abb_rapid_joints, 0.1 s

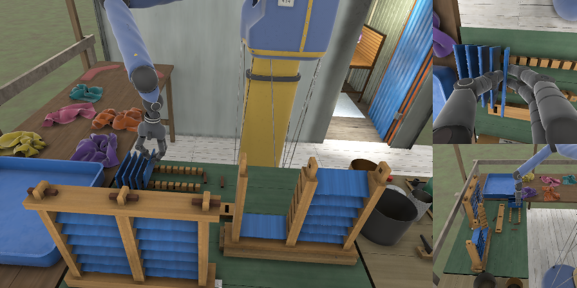R joints 70 71 -100 103 -67 -19 31, 589 -595 900, 0 -14 -99, 1 99 -14, 2, tips 0 -12 175, 15 13 178, -15 13 177. Torso joints 927. Base. Camera 1442 -305 1613, -81 -2 -59, -5 100 4
MoveAbsJ [70.2,71.3,-99.7,102.7,-67.5,-19.3,30.5], vmax, fine, tool0;
g_MoveTo 2.4;
Set_thumb [0.0,-12.2,175.4];
Set_index [15.2,12.7,177.7];
Set_middle [-15.2,12.7,177.4];
Set_torso [926.8];
Set_base [0.0,0.0,0.0];

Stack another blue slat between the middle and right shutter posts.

MoveAbsJ [72.8,72.1,-97.7,105.7,-72.9,-18.4,32.9], vmax, fine, tool0;
g_MoveTo 0.0;
Set_thumb [0.0,7.2,165.3];
Set_index [15.2,-3.3,170.5];
Set_middle [-15.2,-3.1,170.1];
